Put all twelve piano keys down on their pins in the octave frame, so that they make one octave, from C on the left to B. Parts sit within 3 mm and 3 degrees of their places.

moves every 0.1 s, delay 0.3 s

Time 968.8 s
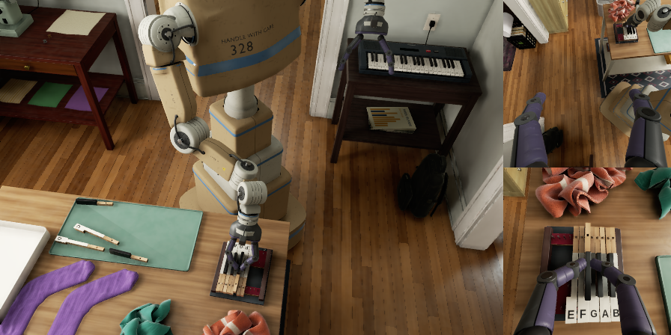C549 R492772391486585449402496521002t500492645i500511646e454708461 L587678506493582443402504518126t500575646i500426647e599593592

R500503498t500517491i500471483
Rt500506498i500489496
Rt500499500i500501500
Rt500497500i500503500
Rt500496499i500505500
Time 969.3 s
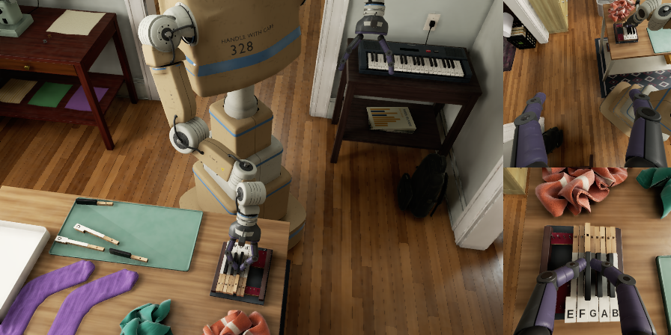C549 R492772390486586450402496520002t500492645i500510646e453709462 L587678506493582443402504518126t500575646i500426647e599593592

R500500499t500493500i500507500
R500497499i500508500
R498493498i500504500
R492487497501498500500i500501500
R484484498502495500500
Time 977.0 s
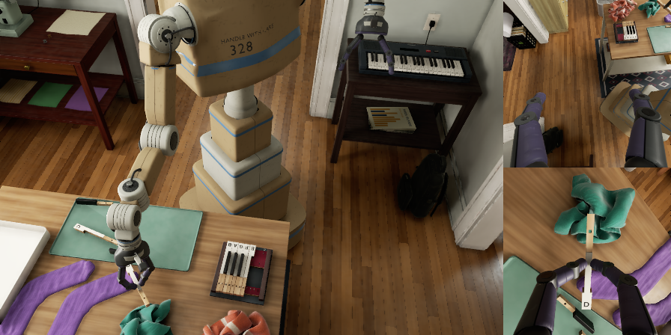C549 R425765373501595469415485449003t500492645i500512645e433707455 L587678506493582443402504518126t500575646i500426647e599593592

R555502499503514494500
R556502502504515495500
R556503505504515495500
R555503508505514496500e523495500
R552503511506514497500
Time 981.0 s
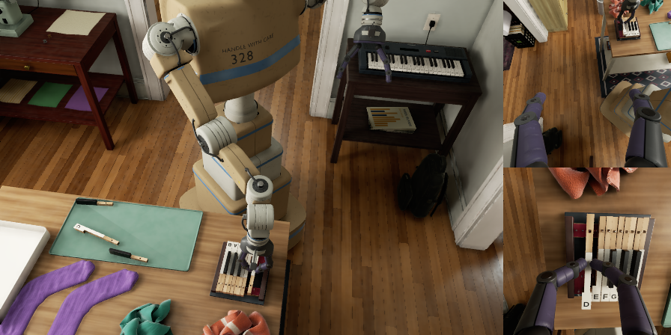C549 R503771388495599489402498520003t500492645i500512645e474696447 L587686507493582443402504518126t500575646i500426647e601604593

R499505499499499501500
hold
R500502498499500500500
hold
hold
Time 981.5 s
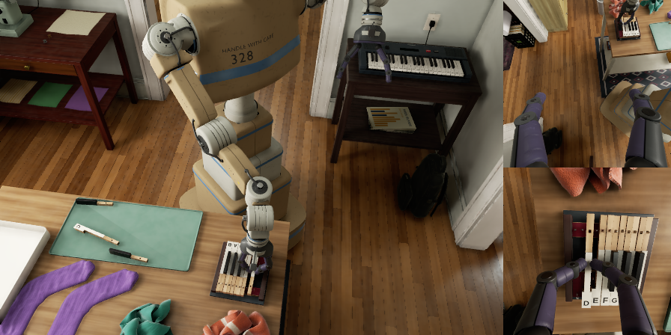C549 R503774388495599488402497518003t500492645i500512645e474697448 L587686507493582443402504518126t500575646i500426647e601604593

R501503498t500517491i500472485
Rt500506497i500490496
R500503498t500499500i500501500
Rt500497500i500503500
R500501498t500496500i500504500
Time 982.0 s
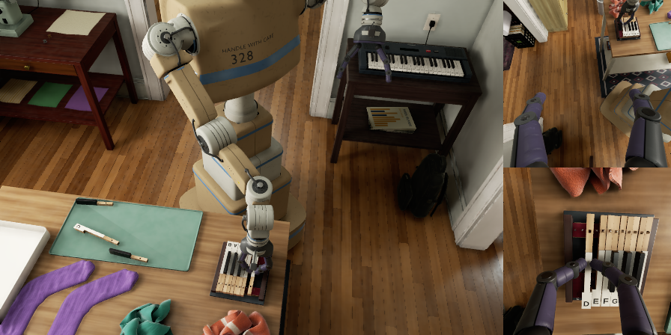C549 R503774388495599487402497518004t500492645i500512645e474697448 L587686507493582443402504518126t500575646i500426647e601604593

R500500498
R500497498t500495500
R499493498t500495500
R493485498499498500500t500496501i500501501
R485480499498496500500
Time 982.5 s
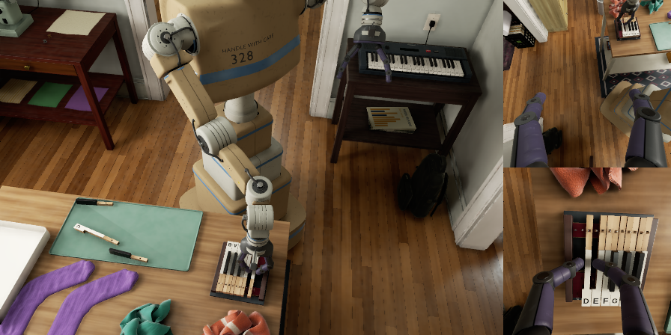C549 R503773388495599487402498518013t500487645i500516646e474697448 L587686507493582443402504518126t500575646i500426647e601604593

R471483501497491499500
R458488504496487498500i500501500
R449494506495484498500
R444498507494483499500
R442500508494483501500
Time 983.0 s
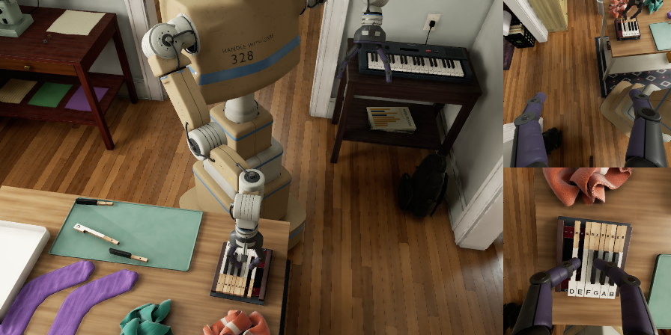C549 R494764388498598482400499509019t500482646i500518647e467705452 L587686507493582443402504518126t500575646i500426647e601604593

R442501509494483502500
R442502509495484502500
R442503509496485503500
R442503509496485504500
R441503511497485504500
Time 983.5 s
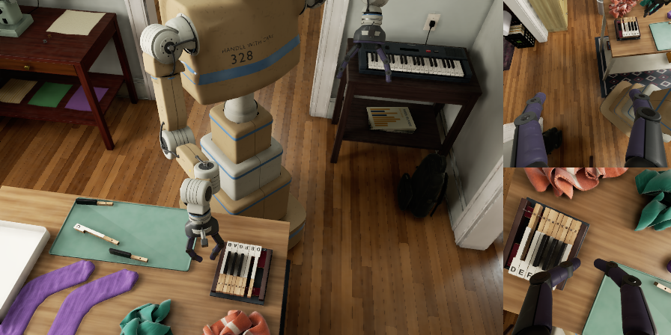C549 R465762393505596472402499479020t500482646i500518647e443720465 L587686507493582443402504518126t500575646i500426647e601604593

R442503512497485504500
R441504513498485505500
R442504514499485505500
R441505516500484504500
R443505517501484502500
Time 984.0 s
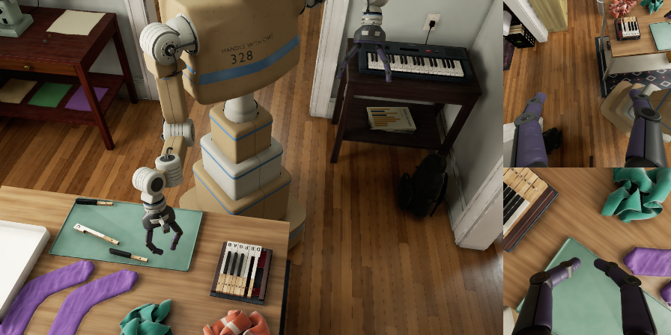C549 R435763401510594467412493453020t500482646i500518647e442724479 L587686507493582443402504518126t500575646i500426647e601604593

R444505517502483501500
R444506519502482499500
R446507520502482498500
R450507519502483496500
R456506517502484495500
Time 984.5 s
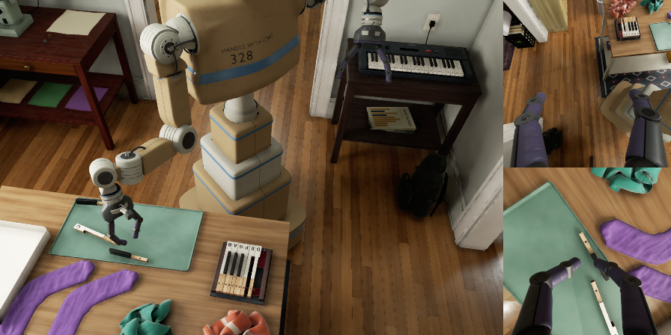C549 R405764411516594471430490429020t500482646i500518647e442722473 L587686507493582443402504518126t500575646i500426647e601604593

R463506514502486495500
R469508512502488495500
R477510509502492496500
R483511506501495497500
R490510503501497499500
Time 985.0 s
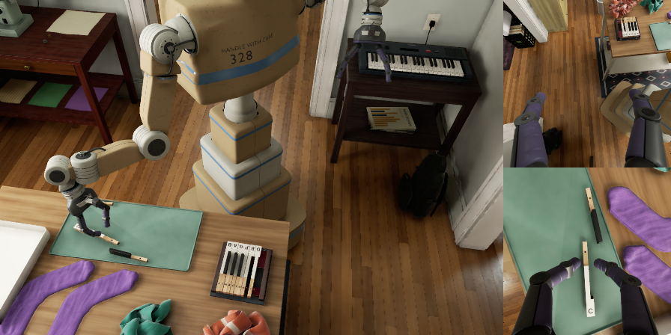C549 R382767421532593480453497412020t500482646i500518647e423717463 L587686507493582443402504518126t500575646i500426647e601604593

R496509500
hold
R499503498500500500500
hold
hold
